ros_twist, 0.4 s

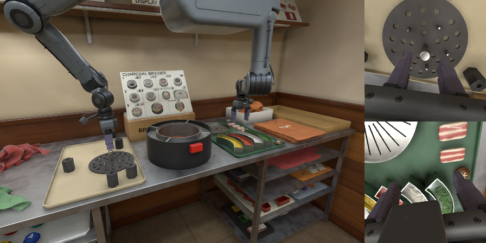R 300 -420 103, 0 0 -100, 2 -100 0, 94. L 292 348 96, 0 0 -100, 100 4 0, 46. Base. Camera -564 374 448, 87 -40 -30, -42 -91 -1

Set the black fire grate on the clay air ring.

right_twist: {linear: {x: 0.000, y: 0.000, z: 0.000}, angular: {x: 0.00, y: 0.00, z: 0.00}}
right_gripper: {position: 0.094}
left_twist: {linear: {x: 0.002, y: 0.001, z: -0.129}, angular: {x: 0.00, y: 0.00, z: 0.00}}
left_gripper: {position: 0.046}
cmd_vel: {linear: {x: 0.000, y: 0.000}, angular: {z: 0.000}}
